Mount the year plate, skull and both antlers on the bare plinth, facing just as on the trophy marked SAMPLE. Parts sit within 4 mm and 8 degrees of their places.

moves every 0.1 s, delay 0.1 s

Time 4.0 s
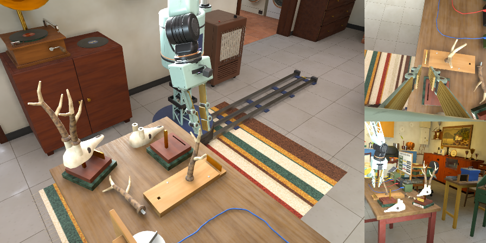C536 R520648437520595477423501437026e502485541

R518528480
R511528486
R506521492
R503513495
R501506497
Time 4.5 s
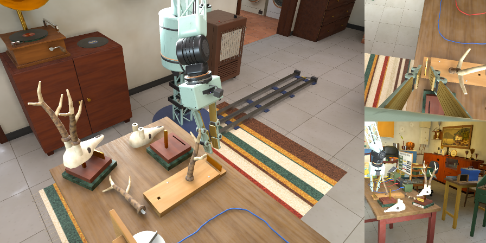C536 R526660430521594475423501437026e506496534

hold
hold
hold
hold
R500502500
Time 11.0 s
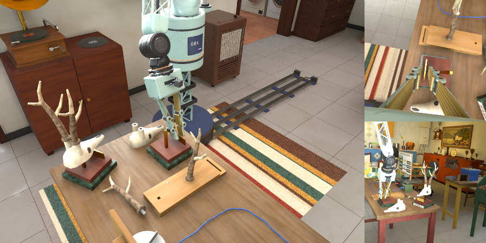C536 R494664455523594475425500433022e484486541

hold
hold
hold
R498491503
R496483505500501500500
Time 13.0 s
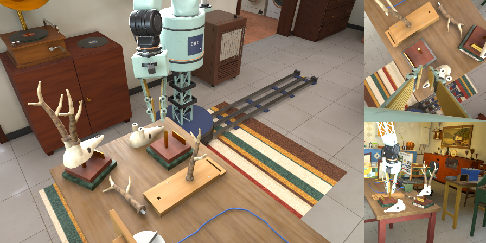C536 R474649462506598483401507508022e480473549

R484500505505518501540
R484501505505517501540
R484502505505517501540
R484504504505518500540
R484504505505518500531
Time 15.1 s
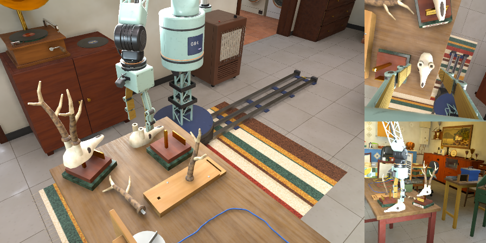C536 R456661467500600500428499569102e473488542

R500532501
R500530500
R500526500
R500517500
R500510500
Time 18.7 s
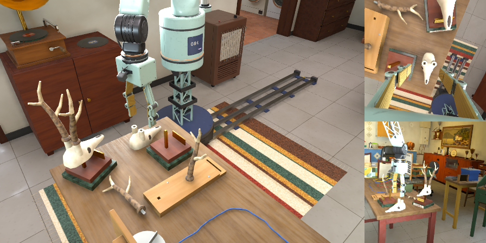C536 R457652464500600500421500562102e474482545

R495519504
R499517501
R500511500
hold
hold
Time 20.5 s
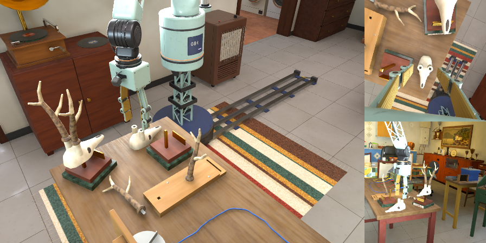C536 R454654462500600500420500560086e472486543

R500516500500500500492
R500523500
R500523500
R500518500500500500500
R500512500
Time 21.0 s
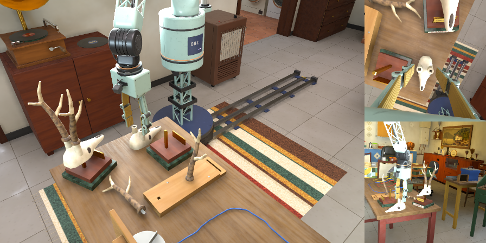C536 R454663462500600500420500560078e471493540

R500505500
hold
hold
R500500500500500500466
hold
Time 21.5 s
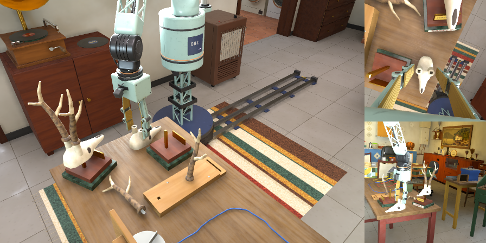C536 R454665462500600501420500560078e471493539

hold
hold
hold
hold
hold
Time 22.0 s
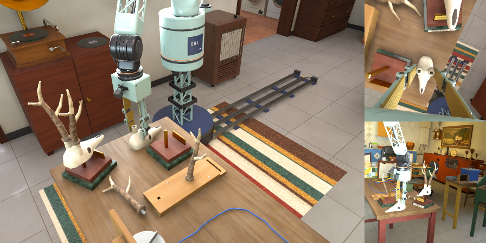C536 R454665462500600501420500560061e471493539

hold
R500490500
R501480499
R504468496500501500500
R509462492500503500500
R514456488501505500500
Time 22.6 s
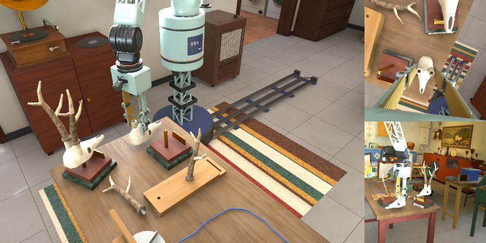C536 R455654460500600500421500561061e473486543

R519452486501505500500
R522453482500505499500
R525455480500506499500
R527460477500506499500
R530468475500505500500
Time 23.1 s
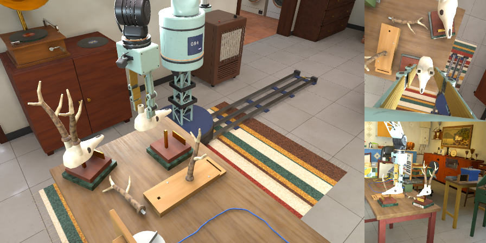C536 R467630451500600500428500569061e481478546

R530481475500505500500
R528494477500504500500
R521507482499503499500
R514514488499502499500
R507515494
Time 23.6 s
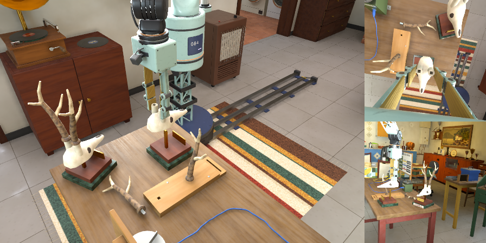C536 R480627441500600501433499574061e489484542

R502513498
R500506500
hold
hold
hold
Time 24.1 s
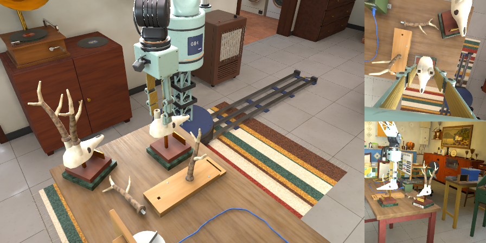C536 R480631440500600500433500574061e489485541

hold
R499501500
R499503500
R500505500501500501500
R500506500
R501506499
R500505500
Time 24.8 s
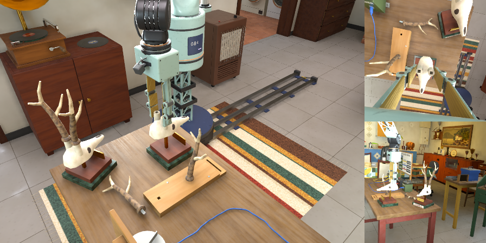C536 R480634440499600501433499574061e489487539

R500505500
R499505500
R500505500
R500505500
R500505500
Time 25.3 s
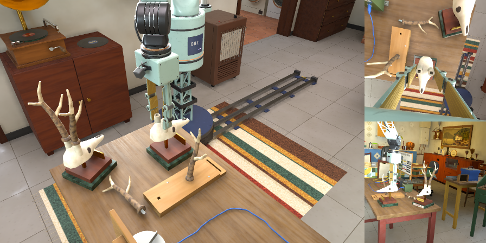C536 R480636440500600501433499574061e489489539

R500505500
R500505500
R500505500
R500505500
R500505500
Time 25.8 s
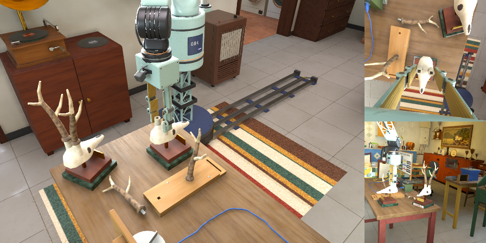C536 R480639440500600501433499574061e489490538

R500505500
R499505500
R500500500
hold
hold
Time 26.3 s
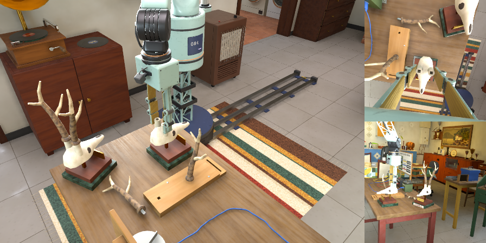C536 R480640440500600501433499574061e489491538

hold
hold
hold
R499500500500500500521
hold
R499500500500501500500
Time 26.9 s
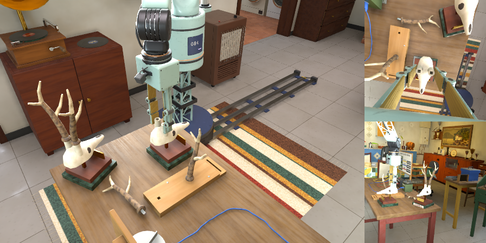C536 R480640440499600501433499574072e489491538

hold
hold
hold
R500490500
R500480500500500500460
R500472500500502499460
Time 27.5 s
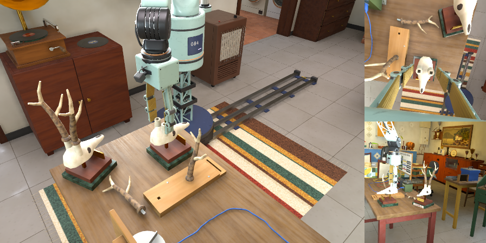C536 R480637440500600501434499575082e489489539

R499473498499504498460
R497480496499508498460
R494487495499512497461
R492493491499516496500
R489494489498518495500
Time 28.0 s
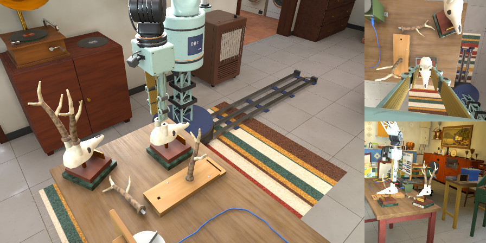C536 R478627438504600498447503585031e486485541

R488496487497518494500
R487499487497518494500
R486501487497519494500
R487502487497519495500
R487504488497519495500
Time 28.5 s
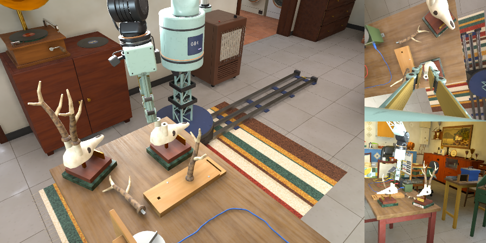C536 R471626431511599492479510597022e479488541

R487505488497518495500
R487506488497518495500
R488506488496519495500
R489508488496519495500
R489510489497519495500
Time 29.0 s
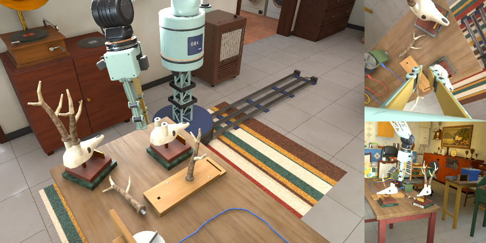C536 R465630425516597483514514598022e473491540

R489511489497519495500
R489511490496518495500
R490512491496518495500
R491513492497519495500
R492514492497519496500
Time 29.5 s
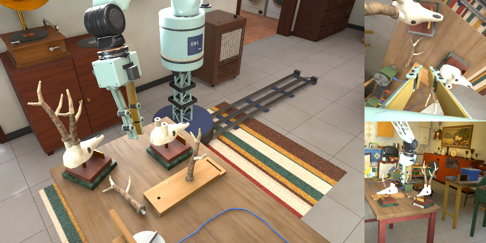C536 R460636420518595474547515587022e468494539

R493514492496519496500
R493515493496519496500
R493516494497519495500
R494516494497519495500
R495517495497519496500
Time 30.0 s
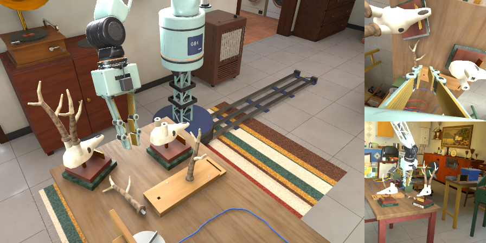C536 R456644416515592464575513565022e466496539

R496517496497519496500
R496517497497518496500
R496518497497518496500
R497518497497519495500
R499518498497519495500
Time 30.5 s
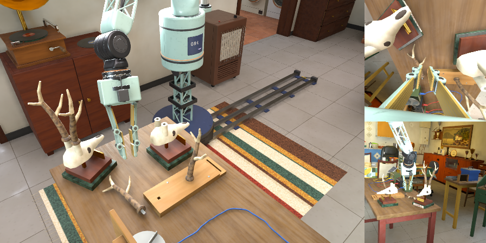C536 R454653414510589456593507535022e467499537

R498517499497519496500
R499518498498517496500
R500518497498515497500
R500519496499512498500
R500519494499509499500
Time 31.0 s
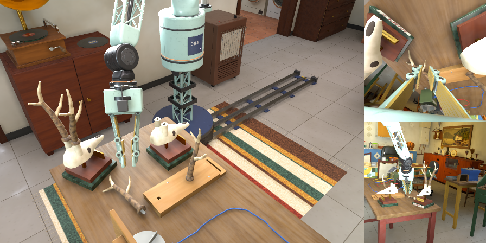C536 R454662413503587451600501507022e469504534

R499516493499505499500
R500512494
R500505496
hold
hold
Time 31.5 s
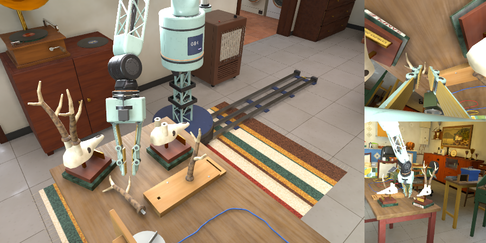C536 R454668410501587451600500503022e470509532

hold
hold
R500506496
R500513492499501500500
R501519489
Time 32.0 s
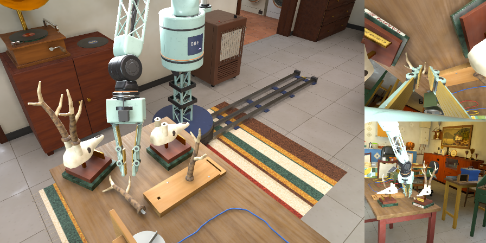C536 R454670409501587450600500502022e470512531

R501517489
R500512491
R500509494
R500504497
hold
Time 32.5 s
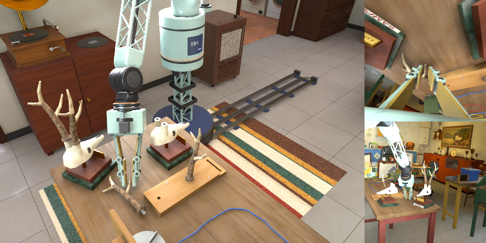C536 R454676405501587450600500502022e470519529

hold
R500500500500500501478
hold
R501500500500500500500
hold
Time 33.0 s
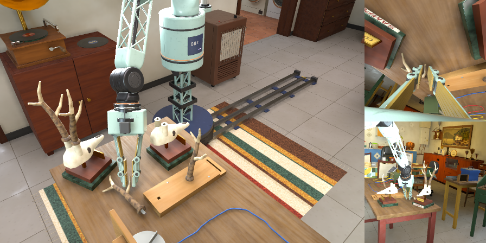C536 R454676405501587450600501502012e470519529

hold
hold
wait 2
R500492500
R500484500
R500478500
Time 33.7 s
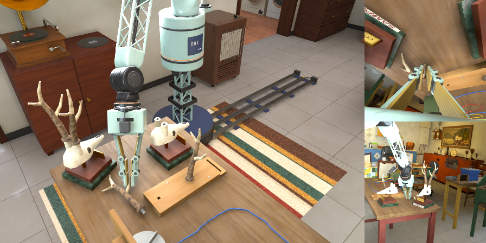C536 R454674405501586450600500502011e470517529

R500479500
R500486500
R500492500
R500497499
R500498500
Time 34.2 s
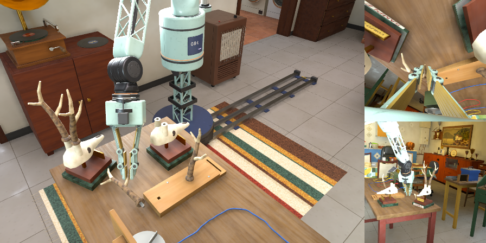C536 R454667405501587450600500502011e471512531

hold
hold
hold
R502497501501498502500
R503494502502497505500
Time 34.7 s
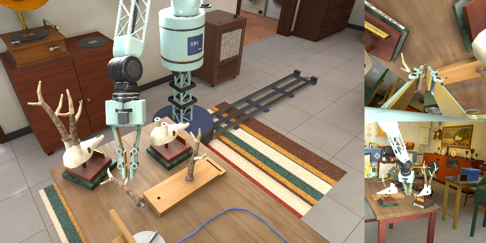C536 R454667405501587450600501503011e471512531

R505489504504495507500
R506487505506494509500
R507485506508492512500
R507484506509491514500
R508483506510490514500
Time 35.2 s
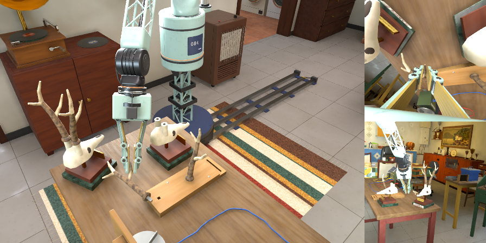C536 R457660408492591459597517517011e478507532

R508482506510490514500
R508483507510490514500
R508482507510490514500
R508480507510491514500
R510479508511492514500
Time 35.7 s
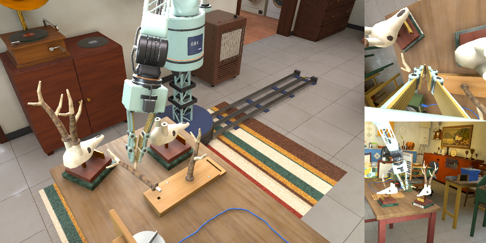C536 R461651411477593471586533539011e489504532

R511476509512494515500
R513474509513496515500
R513472509513498516500
R514471510513499517500
R515471511512500518500
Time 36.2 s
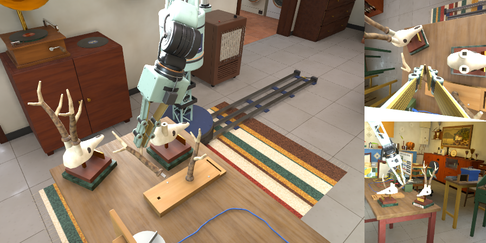C536 R468637416457589488573543553011e503505530

R515471512512501518500
R516471513511502518500
R516469513511503519500
R517469513510503520500
R518470513510504520500
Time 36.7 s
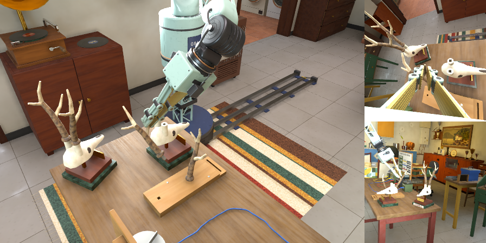C536 R476621423434575503561552560011e520513528

R518470514509504521500
R518470514508504521500
R519471515507503521500
R520473515507503521500
R521474516507501521500
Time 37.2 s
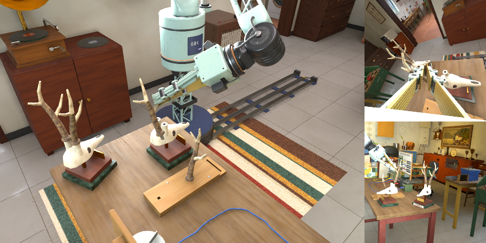C536 R485606430414549514546561565011e535525527

R522479516508501520500
R520484516509500517500
R518492513509499514500
R513502511508500511500
R509510508505500507500
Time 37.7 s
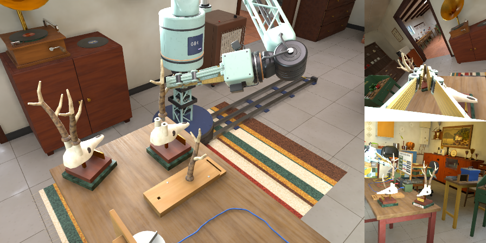C536 R495599437404524517528562574011e546534528

R505514504503501504500
R501512502
R500507499
hold
R500500500500499500500
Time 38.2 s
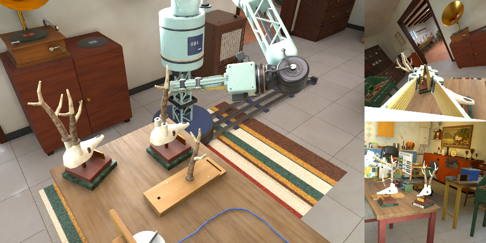C536 R496604438404520518527561575011e547541527

hold
hold
hold
R500501501
R500503501500499500500
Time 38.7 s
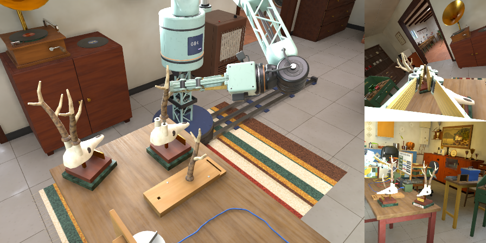C536 R496604438404521518527560575011e547540527

R500505500501498501500
R501506500
R501506500
R500506501
R500506500
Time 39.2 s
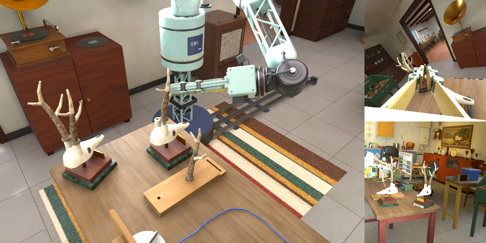C536 R496607438403520516525560576011e548541527

R500506500
R500505500
R499505500
R500505500
R500506500
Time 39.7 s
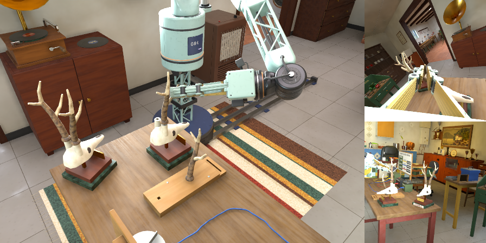C536 R496610438403520516525560576011e548543527

R500506500
R500505500
R500505500
R500500500500500500500
R499500500500500499500
